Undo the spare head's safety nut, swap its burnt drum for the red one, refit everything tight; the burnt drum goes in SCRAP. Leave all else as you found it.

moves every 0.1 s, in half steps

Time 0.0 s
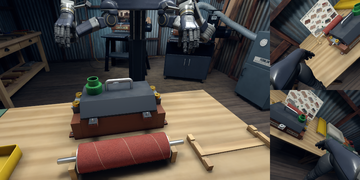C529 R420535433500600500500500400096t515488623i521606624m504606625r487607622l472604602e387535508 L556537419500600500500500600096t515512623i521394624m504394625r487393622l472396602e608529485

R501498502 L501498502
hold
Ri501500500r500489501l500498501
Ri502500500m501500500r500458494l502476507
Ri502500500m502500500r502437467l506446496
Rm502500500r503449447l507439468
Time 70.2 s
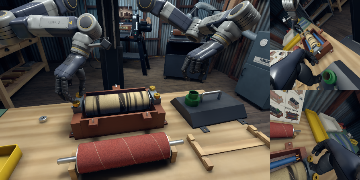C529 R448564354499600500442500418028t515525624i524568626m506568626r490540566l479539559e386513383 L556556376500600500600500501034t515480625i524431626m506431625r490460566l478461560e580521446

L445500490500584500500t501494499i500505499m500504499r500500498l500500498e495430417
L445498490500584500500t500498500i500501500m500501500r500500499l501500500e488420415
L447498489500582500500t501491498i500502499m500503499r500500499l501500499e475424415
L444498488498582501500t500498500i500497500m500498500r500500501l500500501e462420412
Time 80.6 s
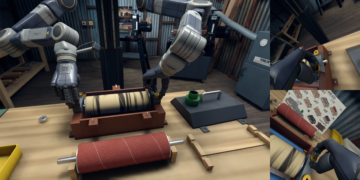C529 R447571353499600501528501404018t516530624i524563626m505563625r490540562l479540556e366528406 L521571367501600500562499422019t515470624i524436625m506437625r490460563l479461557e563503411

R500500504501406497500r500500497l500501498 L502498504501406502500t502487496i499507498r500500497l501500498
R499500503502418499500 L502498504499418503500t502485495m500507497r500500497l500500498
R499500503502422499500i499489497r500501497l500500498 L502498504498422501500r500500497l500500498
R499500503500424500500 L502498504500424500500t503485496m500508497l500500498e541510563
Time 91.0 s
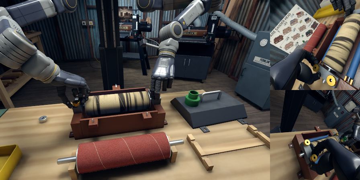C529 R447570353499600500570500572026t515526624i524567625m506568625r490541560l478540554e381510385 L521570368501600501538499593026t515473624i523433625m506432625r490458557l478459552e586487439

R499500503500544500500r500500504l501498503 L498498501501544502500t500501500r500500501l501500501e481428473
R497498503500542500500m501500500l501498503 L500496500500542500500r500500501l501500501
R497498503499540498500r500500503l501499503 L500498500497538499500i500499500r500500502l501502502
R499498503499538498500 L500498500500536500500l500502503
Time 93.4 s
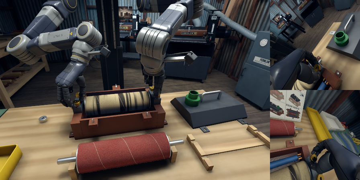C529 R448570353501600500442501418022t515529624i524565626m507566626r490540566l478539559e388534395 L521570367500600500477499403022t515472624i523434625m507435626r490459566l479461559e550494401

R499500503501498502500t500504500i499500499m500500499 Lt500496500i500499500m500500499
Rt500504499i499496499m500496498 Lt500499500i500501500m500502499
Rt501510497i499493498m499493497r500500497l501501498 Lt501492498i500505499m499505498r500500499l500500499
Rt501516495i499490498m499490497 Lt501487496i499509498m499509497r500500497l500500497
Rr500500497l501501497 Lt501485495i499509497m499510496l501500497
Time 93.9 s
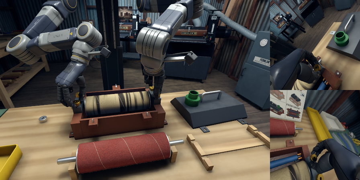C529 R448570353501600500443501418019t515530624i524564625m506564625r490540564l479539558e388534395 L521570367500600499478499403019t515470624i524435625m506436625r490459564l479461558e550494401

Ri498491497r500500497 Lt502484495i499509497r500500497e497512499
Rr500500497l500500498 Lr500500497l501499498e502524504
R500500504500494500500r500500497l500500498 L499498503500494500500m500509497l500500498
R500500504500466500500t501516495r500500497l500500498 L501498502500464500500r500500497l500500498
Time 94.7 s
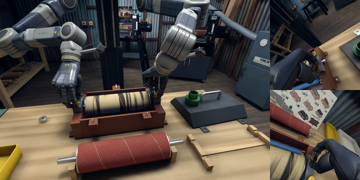C529 R448570353500600501505501400018t515530624i524563625m506563625r490541557l479541552e370527401 L521570367501600499542499409018t515469624i524436625m506437625r490459558l479459553e559501408

R499500503501394497500t500515495r499501499l500501499e422428526 L502498504500394500500r499499498
R499500503502406499500 L502498504499406503500
R497500503499420498500 L502498504499420503500
R497500503499426498500r500502499 L500498504500428500500
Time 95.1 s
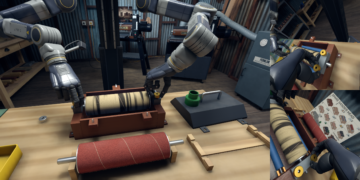C529 R447570354500600501569501428018t514531624i524564625m506564625r490542557l478542551e358512404 L522570367501600500591499459018t515470624i524436625m506437625r490458556l478459551e573507422

R498500501500428500500e497448479 L500498504500430500500e538514560
R498500501500430500500 L500498504498430501500
R498500501502430499500e518502481 L500500504498430501500e534498557
R498500501502424499500e529510472 L498500505500424500500
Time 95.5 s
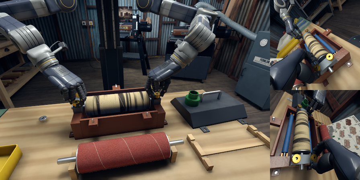C529 R447570353499600501596501473018t514531624i524564625m506564625r490543556l478542551e359506401 L522570367500600500599500512018t515470624i524436625m506437625r490458556l478459551e581508435

R498500501501416497500 L498498505500418500500
R500500500499418498500e551516457 L498498505499420498500
R500500500500428500500 L498500505499430498500
R500500500500436500500 L498500505500438500500e512456508
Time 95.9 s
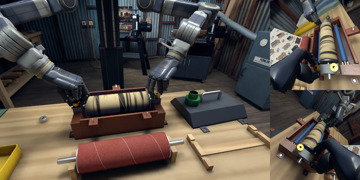C529 R447570353500600501595500532018t514531624i524564625m506564625r490543556l478542551e368508393 L522570367501600500576499565018t515470624i524436625m506437625r490458556l478459551e586503444

R500500500500438500500 L498500505500440500500
R500500500500438500500e558488458 L496500506500440500500
R501500502500438500500 L496500506500438500500
R501500502498436501500 L495500504500436500500
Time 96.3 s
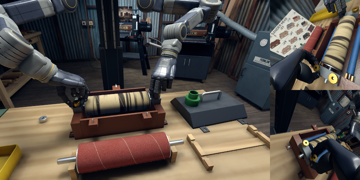C529 R447570353500600501570499571018t514530624i524563625m506564625r490543556l478542551e379507385 L522570367500600501539499592018t514469624i524436625m506437625r490458556l478459551e587500445

R501500502498428501500e573484463 L495500504499428498500
R501500502498410501500 L495500504499410498500
R501500502498396501500 L495500502499396498500e444580440
R501500502499392503500 L496500502499392498500
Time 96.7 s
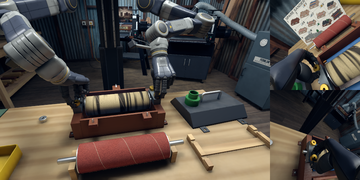C529 R448570353500600500512500599018t515530624i524563625m506563625r490543556l478542551e396503378 L522570367499600500474500597018t514469624i524436625m506437625r490458556l478459551e580517439

R501500502499396503500e580476482 L496498502499396498500e422554419
R501500502500406500500 L496498502501406497500
R501500502500444500500t500509498i499495499m500496499 L496500502501446497500t502491498i499505499m500505498r500499500
R501500502498512501500t500501500i500499500m500499500 L496500502501514497500t500499500i500501500m500501500r500500499e508492503
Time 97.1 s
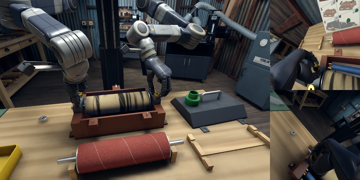C529 R448570353500600501451499587018t515530624i524563625m506563625r490543556l478542551e407500375 L521570367499600500422500563018t514470624i524436625m506437625r490458556l478459551e566526427

R499500503498568501500t500499500i500501500m500501500e475512503 L497498503501568497500t500501500i500499500m500499500r500501500
R499502503500598500500t500497500i500503500m500502500 L499500503502598499500t500502500i500497500m500497500r500501500e570452563
R498500501500606500500m500503500 L499500503502608499500t500503500i500497500m500497500
R496498502500608500500e414524528 L497498503500610500500r500499500e561430567
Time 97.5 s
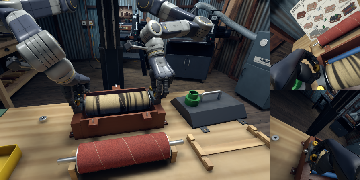C529 R448571353499600500514500599024t514527624i524566625m506566626r490543556l478542551e396503378 L521570367500600501476499597024t514473624i524434625m506434626r490459556l478459551e579517439

R495498502500600500500m500502500r500499501l500499501 L498498505498602501500m500498500r500500501l500500501
R497498503500582500500r500498502e425516534 L501498502498582501500r500500502e529420520
R499500503500570500500t501499500i500501500r500498504l500499504 L501498502500570500500l500500502
R499500503500564500500 L502498499500564500500
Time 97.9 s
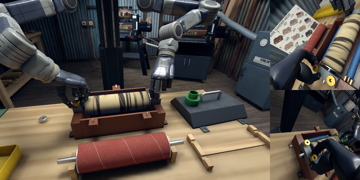C529 R447570353499600501572500570025t514527624i524567625m506568626r490541558l478540553e379507385 L521570368501600501540499591027t514474624i524433625m506432626r490459558l478459552e587499444

R499498503499560498500i500501500e448508535 L502498499498560501500r500500501l500501501
R499498503499558498500r500499505l501498503 L502498499500558500500r500500502
R497500503500556500500r500499505 L500498500500558500500r500501504l501502503e494540496
R497500503500560500500l501499503 L496500502500562500500r500501504l501501504
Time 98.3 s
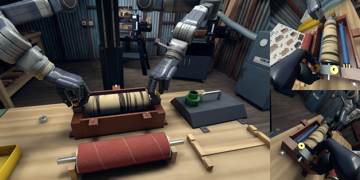C529 R447571353500600501595500532027t515526624i524568625m506568626r490540563l478539557e368509393 L522570367501600500576499565027t514474624i524433625m506432626r490459560l478460554e587497443

R499498503500572500500r500500502e455490536 L499500503500574500500i499499500r500501505
R499498503500582500500e456460529 L499498503500584500500t501501500r500500502l500500503
R499500503498578501500r500500501l500500501 L498498501501580502500r500500502
R500500504500570500500 L498500501500570500500r500500502
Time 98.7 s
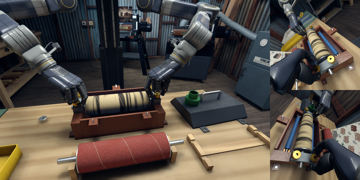C529 R447571353499600500597501475027t515526624i524568625m506568626r490540565l479539559e359502399 L522570367501600500599499513028t515474624i524432625m506432626r490460564l478461558e582506435

R502498504502564499500e490482507 L499500503500564500500l501500501
R502498505500562500500e494532516 L499498503500564500500
R502498505500566500500e501580526 L500500500499568498500
R501498502500572500500e517606528 L500500500499570498500
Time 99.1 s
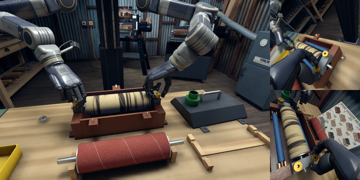C529 R448571354500600501574501433027t515526624i524568625m506568626r490540566l478539559e357507403 L522570367500600500593500464028t515475624i523432625m506432626r490460566l479461559e574505423

R499498498498580501500m501500499 L498498501499576498500
R499500498498594501500 L499498503499590498500e436478430
R500500500498604501500t500503501i500495500m500494500 L501500502500602500500t500495500i500504500m500506499
R500500500501608502500m500495500 L500500500502608499500m500506500e422480439
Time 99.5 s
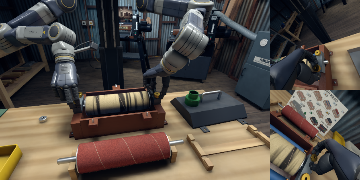C529 R448570354501600500515500401025t515526624i524567625m507567625r490540566l478539559e367527403 L521570367500600499550499414026t515474624i523432625m506433625r490460566l479461559e561502409

R501500502501608502500t500504500i500495500m500495500 L498500501501606497500i500504500m500505500
R502500504499598503500i500501500m500500499e600534459 L499500503499596498500t500501500m500499500e450478468
R501500506500566504500t501506498i499498499m500497499 L502498504500566500500t500496499i500504499m500502499r500500499
R502500504502500504500t502512497i499494498m499494498r500500497l501501498 L501498502500498500500t500490497i499506498m500505497r500500497l500500498
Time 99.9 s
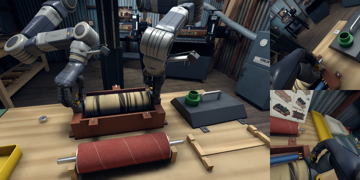C529 R448570353501600499449500414021t515529624i524565625m507565625r490540566l478539559e386534396 L521570367500600500485500401022t516471624i524434626m506436625r490460566l479461559e551497402

R499500503501440502500t502517495i498490497m499490496e442480517 L501500502500438500500i499505499m500505498
R499500503500406500500t502516495r500500497l501501497 L502500504498406501500t501490498i499505499m500506498r500500497l501500497e544518529
R499500503500394500500m500492497r500500497 L500498504498396501500t502490498r500500497
R499500503500390500500t500516495r500500497l501500498e409440537 L500498504500392500500t503489497i499506498m500506498r500500497l501499498e566522554
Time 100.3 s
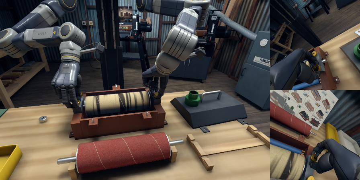C529 R447571353500600500507500400018t516531624i523564625m506563625r490540562l479540556e370528402 L521570367501600499544499410019t514470624i524436625m506437625r490460562l479461556e560501408

R499500503502394499500r500500497l500500498 L502498504501396502500t503489497i499505498m500505498r500500497l500500498
R499500503502408499500 L502498504499408503500t503488497m500505498r500500497l500500498e561516562
R499500503501420497500t500515495r500501497l500500498 L500498504498420501500t503486496i499505499m500506498l500500498
R497500503501424497500 L500498504500424500500t503484495i499507498m500507497r500499497l500499498
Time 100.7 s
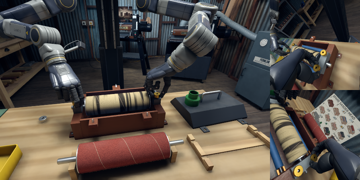C529 R447571353500600501571501430018t516531624i523564625m506563625r490540559l479540554e358513405 L522570367501600500592499461019t515470624i524436625m506437625r490460559l479460554e574505422

R496500502499428498500r500501498l500501498 L500498504500428500500l500499498e540508559
R498500501500430500500 L500498504498430501500t503483495i499508498m499509497
R498500501500428500500t499515495i499490497r500501498l500501498 L498498505498428501500r499499499l500499499e534494557
R500500500500418500500e539544476 L498498505500420500500
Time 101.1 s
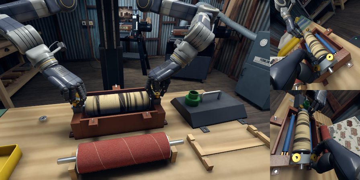C529 R447571353499600500597501477017t516531624i524564625m506563625r490541557l478541552e359508401 L522570367501600500599499516018t515470624i524436625m506437625r490459557l479459552e582506435

R500500500502412499500 L497500503500414500500e530450541
R499500503501428497500r499502499l500501500 L497500503498430501500r500498499l500499499e518428516
R499500503500448500500 L497498503498450501500e507420497
R499500503500460500500 L497498503499462498500t503485496i499507498m500507497e495416480
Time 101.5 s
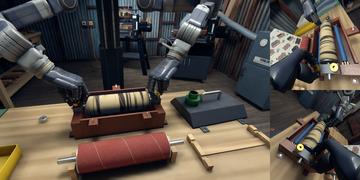C529 R447570353500600500596500529017t515531624i524563625m506563625r490543556l478542551e368513395 L522570367500600500577500563018t515470624i524436625m505438625r490457556l478458551e586492440

R498498501500464500500 L497500503499464498500t503488497i499505499m501506498
R498498501500464500500 L497500503500464500500e480426470
R501500502500464500500 L498500505501464502500e479444472
R501500502500462500500 L496500506503462501500t503486496i499506498m499507497
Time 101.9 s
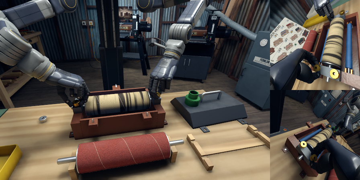C529 R447570353500600501584499555017t515531624i524563625m506563625r490543556l478542551e374512389 L522570367501600500558500582019t515470624i524436626m507437626r490457556l478458551e583476435

R499498503500460500500 L496500506502460499500t504485495i499507497m499508496
R499500503500460500500 L495500504500460500500t504483495i499508498m499509496
R501500502499460503500e541486475 L497500503498458501500t505483495m500509496
R501498502499460503500e542476472 L497498503500458500500
